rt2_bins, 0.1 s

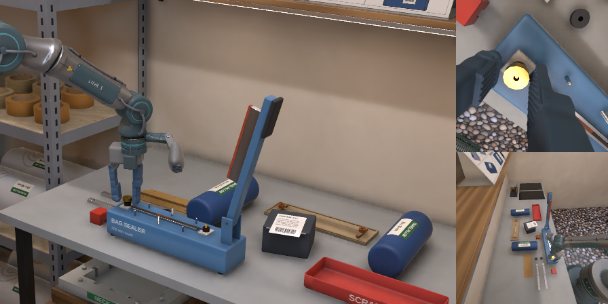R 442 -320 95, 0 0 -100, 22 -97 0, 32. Base. Camera -1103 -1044 854, 90 27 -34, 31 -95 4

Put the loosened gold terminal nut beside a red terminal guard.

0 127 129 128 129 127 104 164 128 128 128
